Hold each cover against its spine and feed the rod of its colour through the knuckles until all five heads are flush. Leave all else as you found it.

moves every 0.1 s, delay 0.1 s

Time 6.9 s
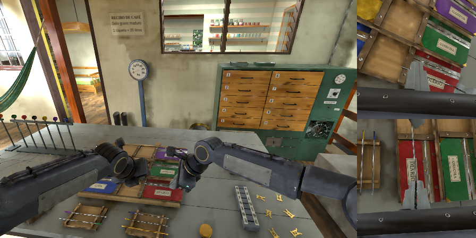C524 R498615362452584524511479597002e580555295 L469611366515581557595472514000e426544265

R547505511e520503488 L505502497
R533505508501500500500e513503493
R518503504e507502497
R507501501e503501499
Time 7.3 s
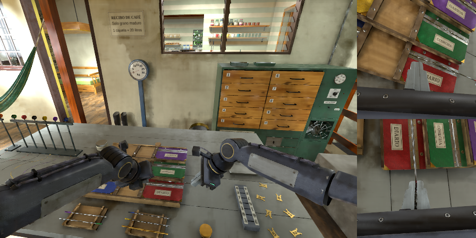C524 R516617367452584526510476597002e589556289 L471612366516581556595472514000e427544265

hold
R500500500
hold
hold
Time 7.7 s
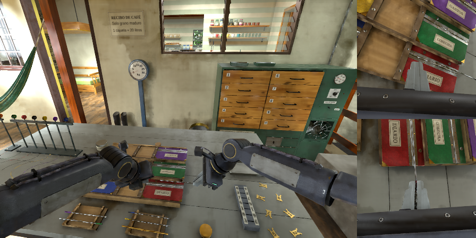C524 R517617368452584526510476597002e590557289 L470612366516581556595472514000e427544265

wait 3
R499500499 L499500499
hold
hold
R500499499
hold
R504499498 L503499500
R511499497 L507499500
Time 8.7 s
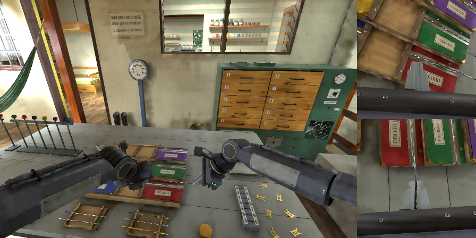C524 R517617368452584526510476597002e590557289 L470612366516581556595471514000e427544265

R523500496 L515503501
R537501495 L523510502
R544502495 L525516503
R544504494e514501482 L518518502
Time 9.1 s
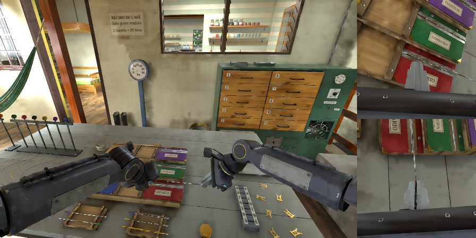C524 R527618367452584526511476596002e593556284 L477614367516581556595472514000e429544269

R536508495e512502487 L510517500
R523511496e508503494 L504512499
R510511498 L501508501
R501509500 L500505502
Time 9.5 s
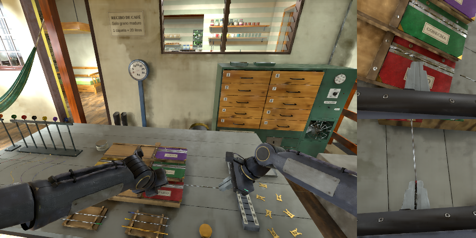C524 R542621365452584526510476597002e598556278 L482621367516581556595472514000e431544274

R496505500 L499502502
R495501499 L499501501
hold
R498500500
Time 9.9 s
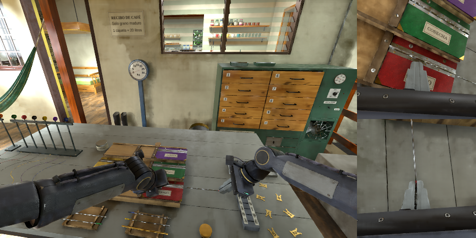C524 R541624365452584526510476597002e598557279 L482622368516581556595471514000e432544276

hold
hold
hold
R500499500
R499499501
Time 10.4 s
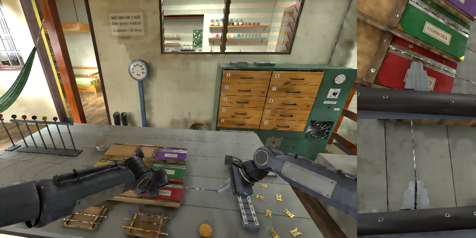C524 R541624365452584526510476597002e598557280 L482622368516581556595472514000e432544276

R497499501
R495499501
R494499501
R494499500
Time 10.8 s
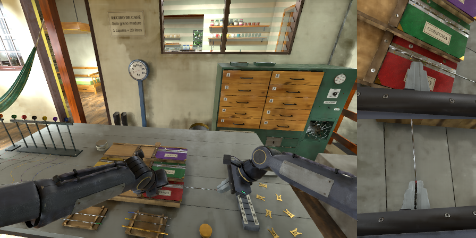C524 R540624366452584526510476597002e598557281 L482622368516581556595472514000e432544276

hold
R498499499
hold
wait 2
R497500500
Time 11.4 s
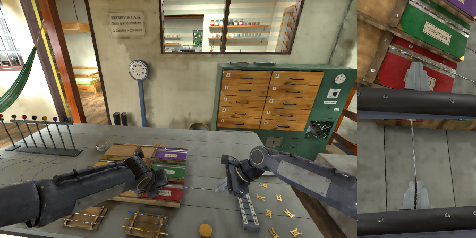C524 R538624366452584526510476597002e597557281 L482622368516581556595471514000e432544276

R493500500
R488499501
R484499501
R479499502
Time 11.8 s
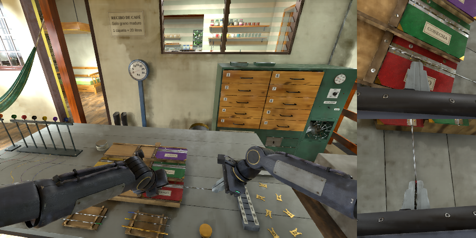C524 R534624367452584526511476597002e597557282 L482622368516581556595471514000e432544276

R474499502
R471499503
R470499503e491502515
R471499503e491503515
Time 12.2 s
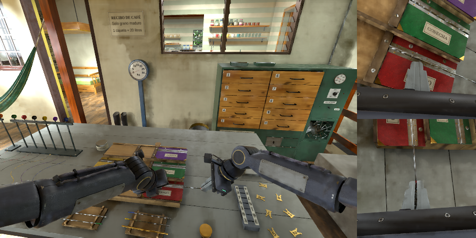C524 R523624368452584526510476597002e593557287 L482622368516581556595471514000e432544276

R470499503e489502515
R471499503e489502513
R477498502501500501514e492502510
R487498501
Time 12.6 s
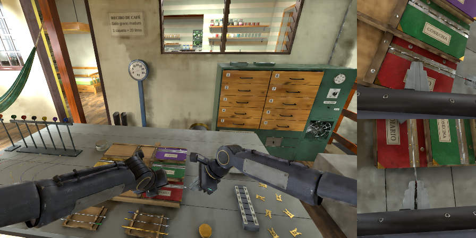C524 R514624369453585526510476597002e588558293 L482623368516581557595472514000e432544276

hold
R497498499
R499499499
hold
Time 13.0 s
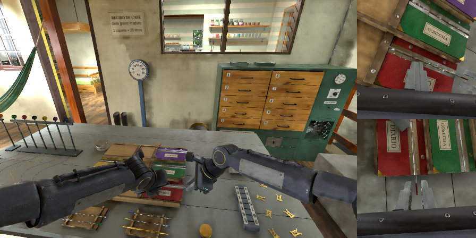C524 R510624369453584526511476596016e587558294 L482623368516581557595471514000e432544276

hold
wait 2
R503500499
R505500499500500499500
R509501498499501493500
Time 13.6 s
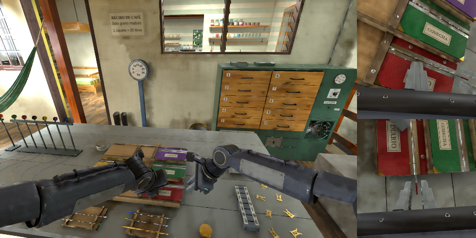C524 R511624369453584526511476596016e587558294 L482623368516581557595471514000e432544276

R512501497498503486500
R512502498497505480500
R510503498497506476500
R509502498498506475500
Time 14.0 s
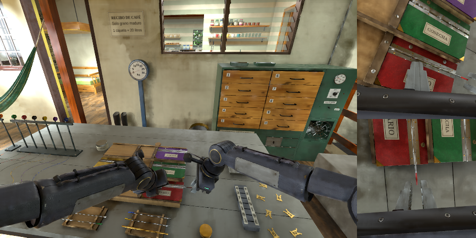C524 R516625369470592525510477597016e582556294 L482623368516581557595471514000e432544276

R508500498498506478484
R505500499499504486500
R502500499500502494500
hold
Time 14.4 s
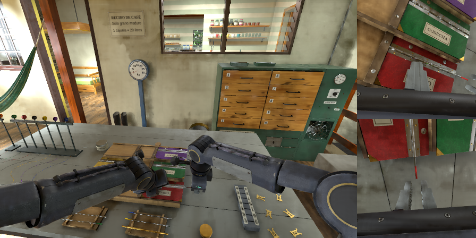C524 R519626368501597524510476596016e571554298 L482623368516581557595471514000e432544276

R499499499
R494500500
R489500501
R484499501
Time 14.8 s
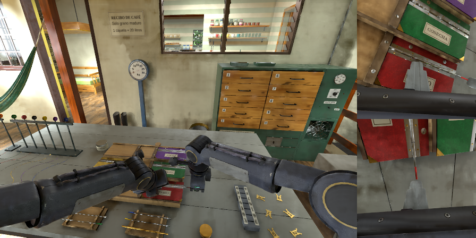C524 R518626368502597524511476596000e570554298 L482623368516581557595471514000e432544276

R479499501
R479499501e489506511
R483499501
R487500501
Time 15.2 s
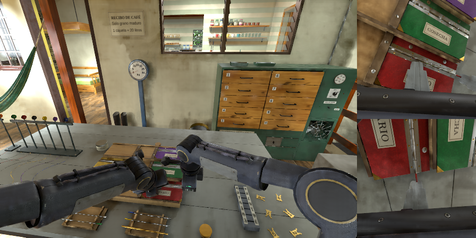C524 R511626369503597524511476596000e565556302 L482622368516581557595471514000e432544276

R489500500
R492500500
R496499499
R499499499500499501500
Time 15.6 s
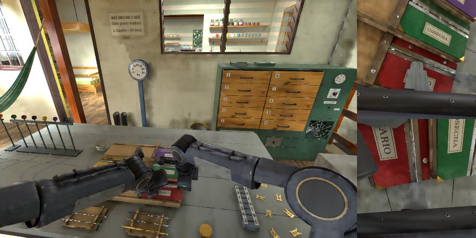C524 R508626370503597524511476596000e563557303 L482622368516581557595472514000e432544276

R504499498
R509498498
R511498498
R507499498
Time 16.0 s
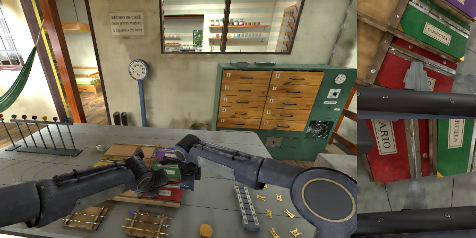C524 R511626369503597524510476596000e565556302 L482622368516581557595471514000e432544276

hold
hold
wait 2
R500496499501497500500 L499498499
R500491498501493500500 L499496499
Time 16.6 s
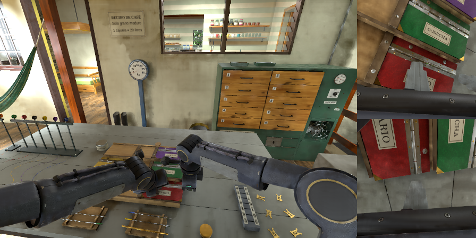C524 R512626369502597524510476596000e566556301 L482622368516581557595471514000e432544276

R498484497502485501500 L497491497499498498500
R495480497504477502500 L495486495496495495500
R492478496506472502500 L489485490492491491500
R490479497506470502500e515500494 L485488485487487487515
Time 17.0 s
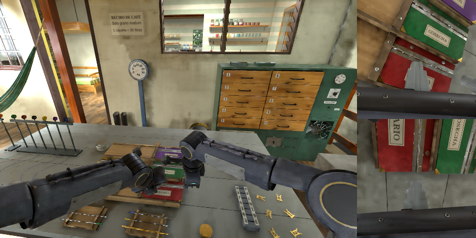C524 R511620368495596527490472596000e570554298 L481619367517582555593469519000e431544273

R488480497508470501500e515501496 L481490483484483484500
R488481497509470501500 L481493482482481484500
R488481496510471500500 L481495482481481485500
R487482497511471500500 L481496481480481486500
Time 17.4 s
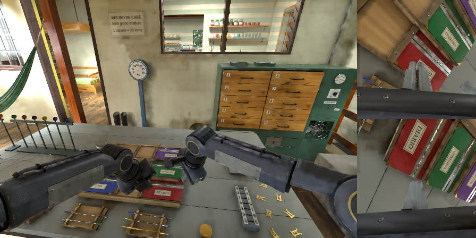C524 R506611367480592533450462578000e576554295 L473615361524588541577457548010e427544268

R486484497512472500500 L481497482480480487500
R488487497513475500500 L482498482480480488500
R490491497510481500500 L482500481479480489500
R493495497506487500500 L483502481479480490500
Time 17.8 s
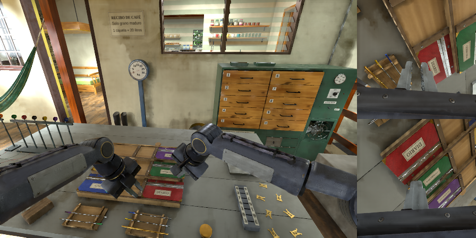C524 R500604366465586537425451543000e580554293 L465614353534591522549463579015e425544265

R496498498503493500500 L485506483480482492500
L489509484482485494500
R500500500 L494510488488490496500
L498509492494495498500
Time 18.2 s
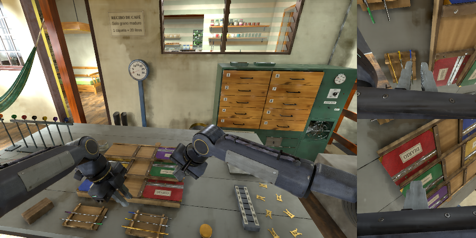C524 R498603365461584538420449531000e581555293 L459616345542591506521484597015e424545266

L499505496
hold
L500500500500500500500
hold
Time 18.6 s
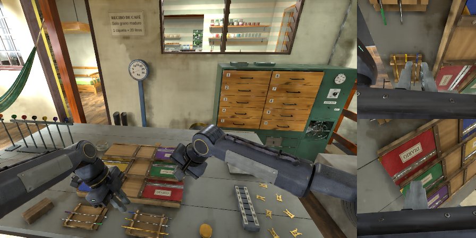C524 R498603366461584538420449531000e581555293 L458619343543590503516489598015e424545267

L501501499
L504507499
L508514500500499500500
L509516500
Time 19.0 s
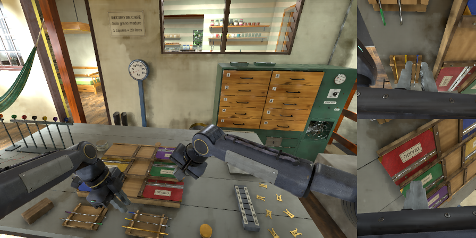C524 R498603366461584538420449531000e581555293 L459621344543590503516490598015e424545268

L507514500
L505509500
L502504499
hold
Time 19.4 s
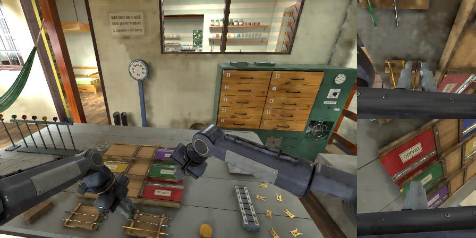C524 R498603366461584538420449531000e581555293 L462627344543590503515490598015e424545270

L500499499
L500499500500500500485
hold
hold
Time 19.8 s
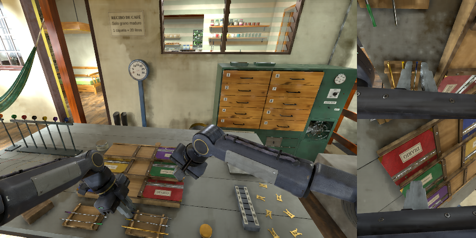C524 R498603366461584538420449531000e581555293 L462627344544590503515490598015e424545270

hold
hold
L501499499
hold
hold
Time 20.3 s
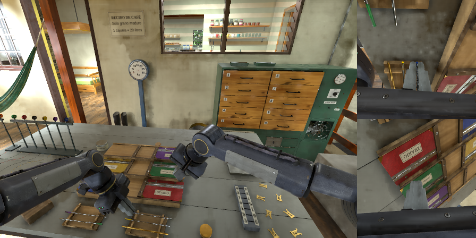C524 R498603366461584538420449531000e581555293 L462627344544590503515490598002e424545271

hold
R494498499e497503506 L499496499
R485496500e491504510 L497492501501500500500
R469496501e480504517 L488486506503500500500
R454498503e468505524 L476481512506500499500
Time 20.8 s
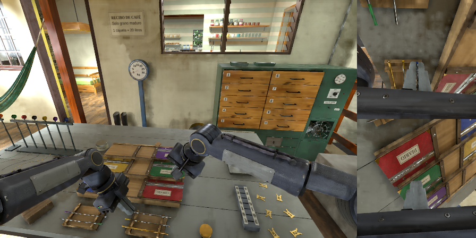C524 R495603366461584538420449531000e580555295 L461625344543590503515489598002e424545270

R444501504e459507527 L462481521510499498500
R440504504e453510526 L453484527513499498500
R441506503e451512522 L449489529514499498500
R439507503e447515519 L447492530515499498500
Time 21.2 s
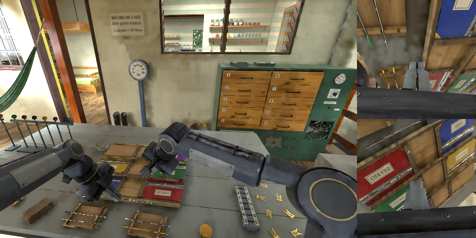C524 R473603367461584537420449531000e563559306 L446618353545588516514476596002e423546268

R440509504e445517515 L447494530515499498500
R441511504e444520511 L446496531516499498500
R449512503e450520507 L446497531516499498500
R458511502e458519504 L447499530515498498500
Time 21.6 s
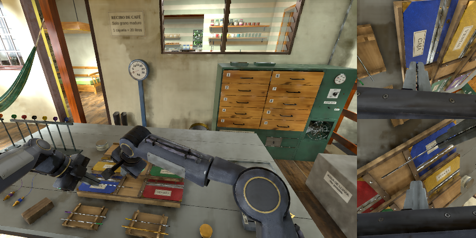C524 R446608369461584537420449531000e539566312 L423615366548581535512454588002e419549273

R474508502 L450501528514498498500
R486506501 L454503526513499498500
R495502500 L466504519509499499500
R499500499 L477505512505499500500
